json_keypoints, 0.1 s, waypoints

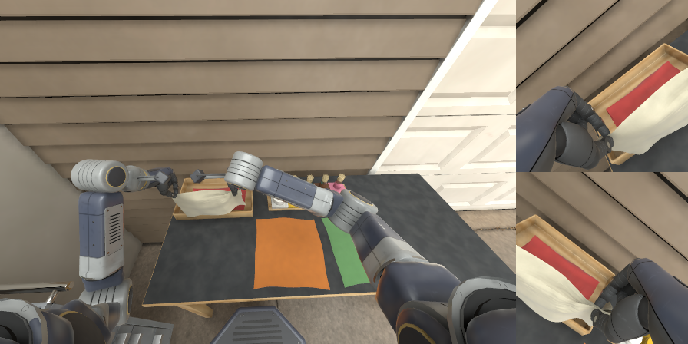R 477 63 208, -1 9 -100, 99 11 0, 0, tips 15 39 123, 17 54 124, 7 45 62, -11 43 56, -22 42 51. L 476 265 206, -1 -8 -100, -99 10 0, 0, tips 16 -40 123, 16 -55 124, 7 -45 63, -10 -43 56, -22 -42 51. Base. Camera 114 -2 671, 70 -3 -72, -4 -100 0
{"right": {"points": [478.1, 52.5, 327.3, 467.1, 62.3, 207.8, 487.0, 64.4, 207.8], "thumb": [15.0, 38.6, 122.6], "index": [16.5, 54.3, 123.5], "middle": [6.7, 44.8, 62.5], "ring": [-10.5, 42.9, 56.1], "little": [-22.0, 41.8, 50.9]}, "left": {"points": [477.3, 275.0, 325.9, 465.9, 265.9, 206.3, 485.7, 263.8, 206.2], "thumb": [16.1, -40.3, 122.8], "index": [16.4, -54.6, 124.0], "middle": [6.7, -44.7, 62.8], "ring": [-10.1, -43.3, 55.7], "little": [-22.0, -41.9, 50.8]}, "base": [0.0, 0.0, 0.000]}

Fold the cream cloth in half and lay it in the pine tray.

{"right": {"points": [520.9, 53.4, 330.8, 510.4, 62.6, 211.2, 530.3, 64.6, 211.3], "thumb": [16.2, 47.5, 119.5], "index": [17.5, 46.3, 120.4], "middle": [6.7, 44.6, 63.2], "ring": [-9.8, 42.5, 55.8], "little": [-21.3, 41.1, 51.2]}, "left": {"points": [520.8, 276.4, 329.7, 508.9, 266.4, 210.3, 528.8, 264.3, 210.1], "thumb": [16.5, -49.4, 119.5], "index": [18.4, -45.2, 120.5], "middle": [6.6, -44.6, 63.1], "ring": [-10.3, -43.5, 55.6], "little": [-21.6, -41.9, 50.7]}, "base": [0.2, 0.2, 0.000]}
